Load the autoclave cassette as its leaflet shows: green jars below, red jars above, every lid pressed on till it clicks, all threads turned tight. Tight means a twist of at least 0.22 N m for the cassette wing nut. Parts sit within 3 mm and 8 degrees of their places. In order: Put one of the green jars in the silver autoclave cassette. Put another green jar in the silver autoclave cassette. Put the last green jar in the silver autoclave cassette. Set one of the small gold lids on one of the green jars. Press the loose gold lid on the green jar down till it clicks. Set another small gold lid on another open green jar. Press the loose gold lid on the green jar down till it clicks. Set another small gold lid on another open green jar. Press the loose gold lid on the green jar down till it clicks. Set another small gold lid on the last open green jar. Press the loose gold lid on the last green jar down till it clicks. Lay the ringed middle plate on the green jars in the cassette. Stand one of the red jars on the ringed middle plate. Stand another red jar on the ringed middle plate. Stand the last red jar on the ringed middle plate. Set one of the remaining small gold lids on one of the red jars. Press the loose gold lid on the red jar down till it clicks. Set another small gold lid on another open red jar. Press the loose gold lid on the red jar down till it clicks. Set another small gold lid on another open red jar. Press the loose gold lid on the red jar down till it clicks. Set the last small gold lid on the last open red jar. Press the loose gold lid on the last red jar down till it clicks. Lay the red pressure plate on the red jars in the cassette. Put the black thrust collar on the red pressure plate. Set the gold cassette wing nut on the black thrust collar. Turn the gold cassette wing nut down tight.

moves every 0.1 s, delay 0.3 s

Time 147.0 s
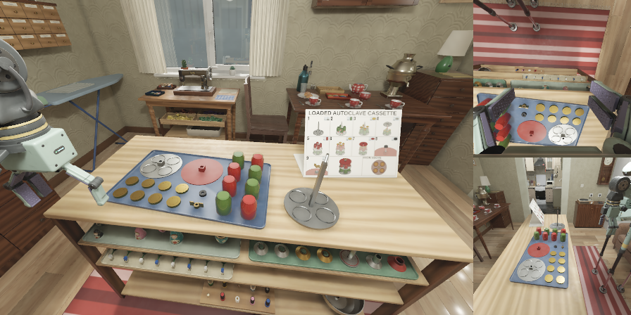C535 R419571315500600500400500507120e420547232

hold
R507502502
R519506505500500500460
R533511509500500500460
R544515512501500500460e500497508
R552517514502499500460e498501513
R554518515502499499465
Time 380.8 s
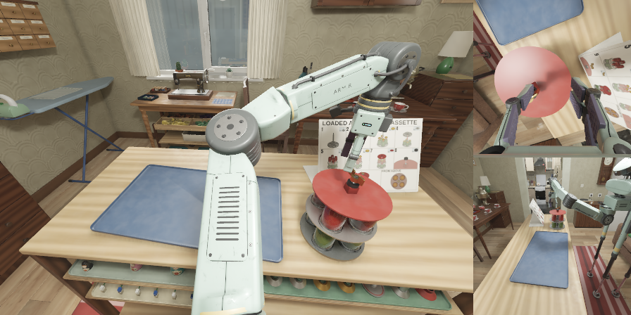C535 R581576359500600499547501588066e502545328

R511500483501495500500e503495498
R505500479500495499500e495494498
R495500479500495500500
R487500482500495500500
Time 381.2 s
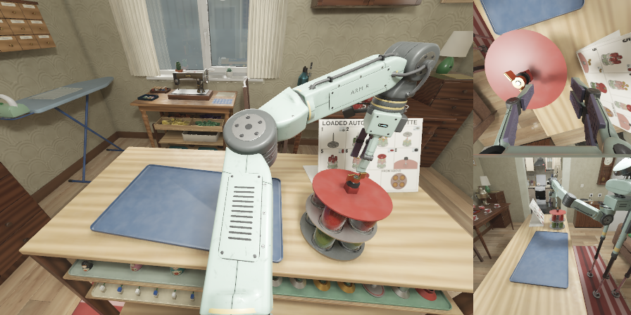C535 R588576356500600500541500591065e508545328

R482500488499495500500
R478500495499496500500
R477500504499496500500e478499498
R479500512500495500500
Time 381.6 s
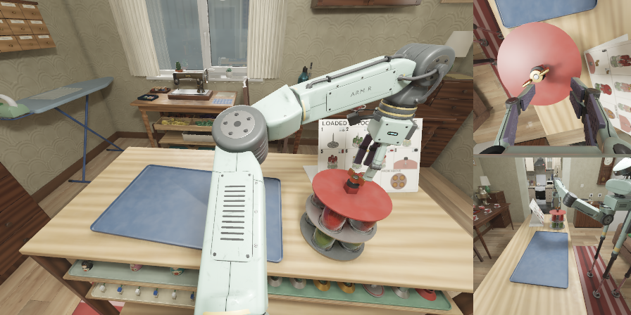C535 R584576348500600500534500594065e501543327

R484500517500495501500
R492500521500496501500
R501501522500496500500
R509501520500495500500
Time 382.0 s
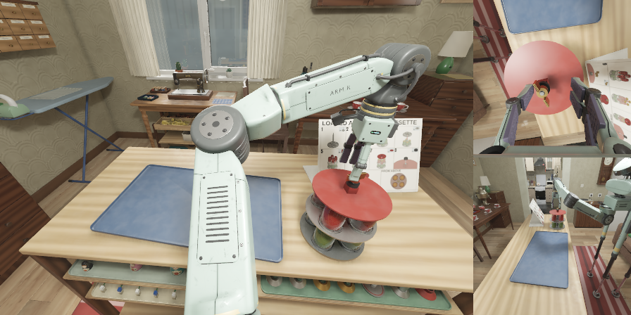C535 R576576352500600500527500596066e493543327

R515501514500495500500
R520500507501496500500e521497499
R520500499501496500500e518495498
R518500490501495500500
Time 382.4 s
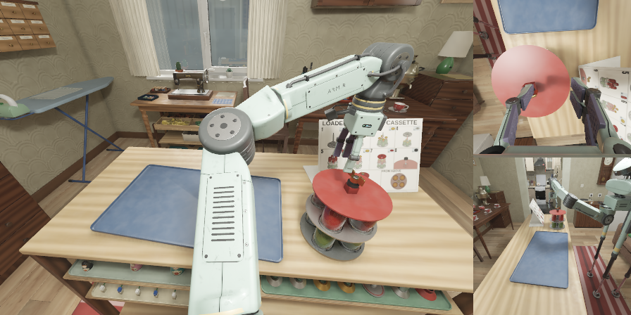C535 R578577360500600499521501598066e499545328

R513500483500495500500
R505500480500495500500
R501500482500496500500
hold
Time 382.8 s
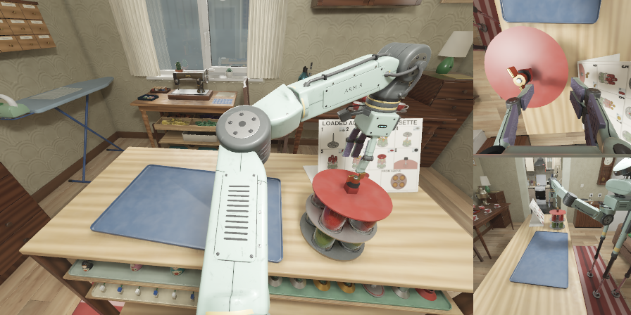C535 R585577357500600500514500599065e505543327

hold
hold
R492500493500498500500
R485500487500496500500
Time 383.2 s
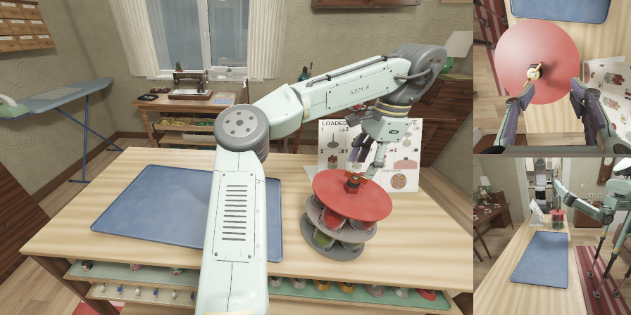C535 R586577352500600500511500599065e503543327

R479500489500496500500e476496497
R477500496499496500500e476496496
R477500505499495500500
R480500513499495500500
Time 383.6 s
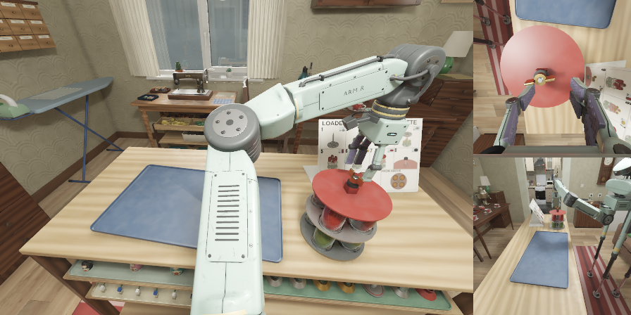C535 R581577349500600501506499600065e497542326

R487500519500496501500
R494500522500496501500
R504500521500495500500
R510501519500495500500
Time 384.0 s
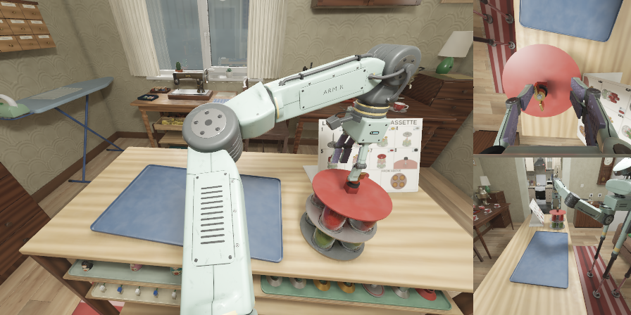C535 R573577353500600500499500600066e491542326

R517501511501496500500e520498501
R520501504501495500500e520496500
R520500495501495500500
R517500488500495500500
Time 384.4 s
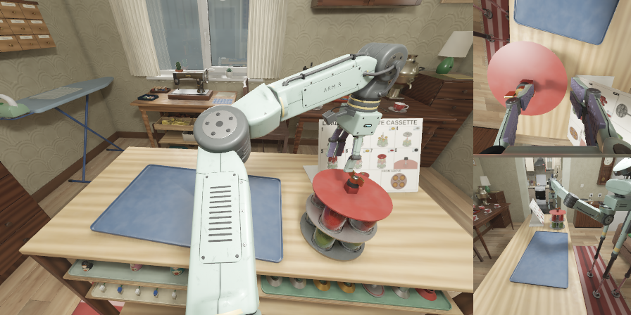C535 R576577360500600499493501600066e497543327

R510500482500495500500
R502500478500496500500
R494499478500496499500
R487499481500495499500e479493495
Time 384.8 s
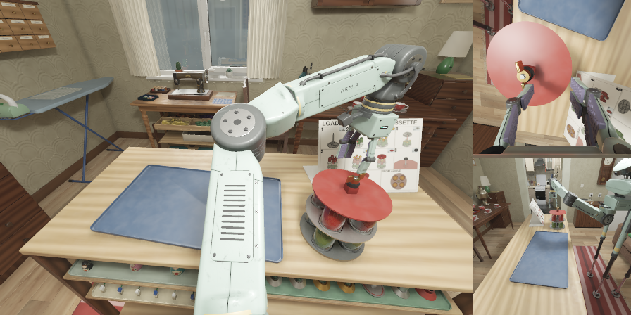C535 R583577356499600500485500599065e502542327

R481500488500495500500
R477500494499496500500
R477500503499496500500
R479500511499495500500
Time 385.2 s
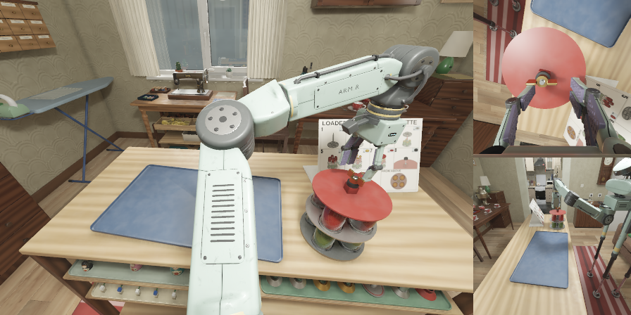C535 R578577349500600501478499598065e494539325

R486501518499495501500
R494501521500496501500e502500501
R502501521500496501500e509499501
R509500518500495500500
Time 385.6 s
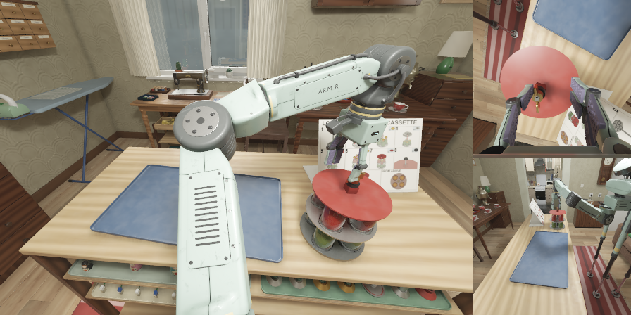C535 R570577352500600500471500596066e488541325

R516500512501495500500
R520500505501495500500
R520500496501495500500
R517501489501496500500
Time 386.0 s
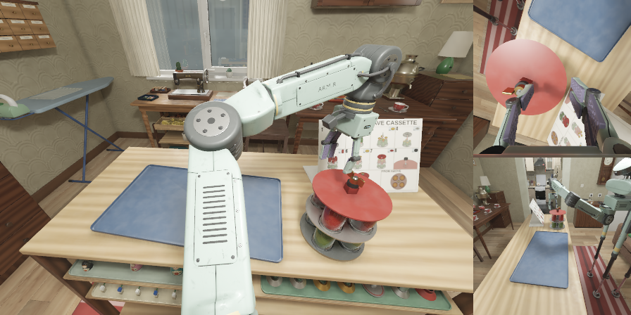C535 R573577360500600499465501594066e493541326

R512500482500496500500
R505500478500495500500
R496500478500495499500e488504501
R488500480500495499500e481505501
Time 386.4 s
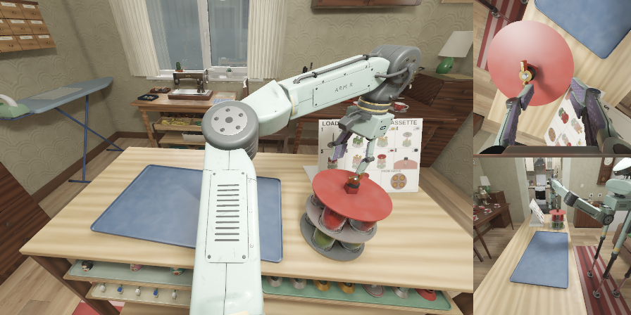C535 R580578356499600500459500591065e499541326

R481500487499495500500
R478500493499496501500
R483500499499497500500
R491500503500498500500
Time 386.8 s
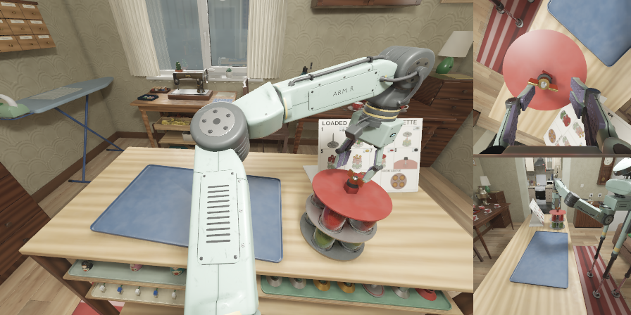C535 R576577348500600500452500588065e492541326

R503503501
R512506496
R518507492
R517506492
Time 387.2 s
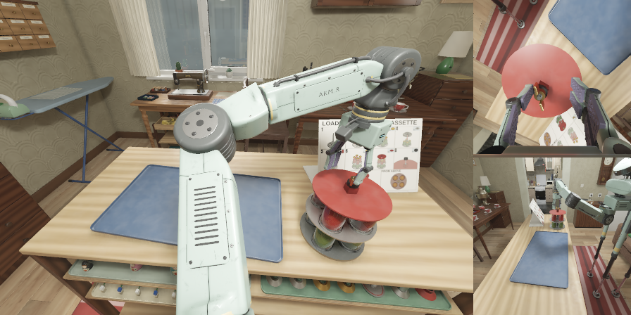C535 R572578348500600500449500586066e488542325

R511504495
hold
hold
R499500500500500500460
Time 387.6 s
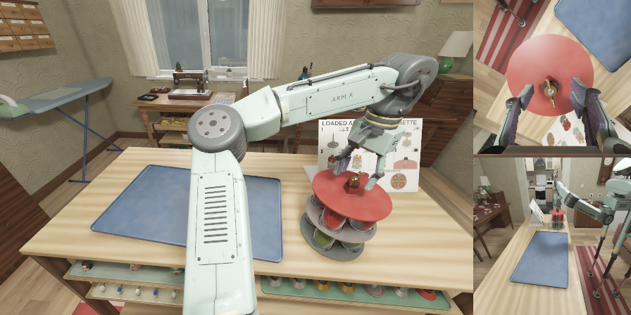C535 R579580345500600500449500586066e493542326

R500500500500500500460
R500500500500500500460
R500500500500500500460
R500500500500500500460
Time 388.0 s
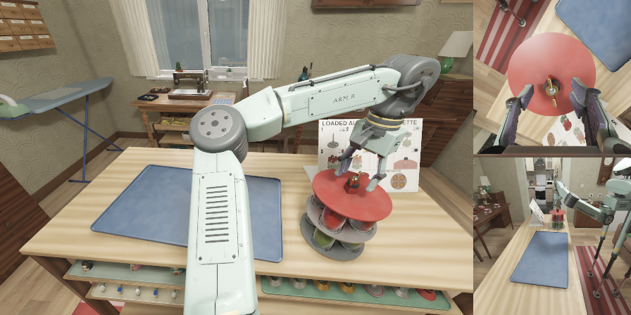C535 R579581345500600500449500586062e493543326

R500500500500500500460
R500500500500500500463
hold
hold
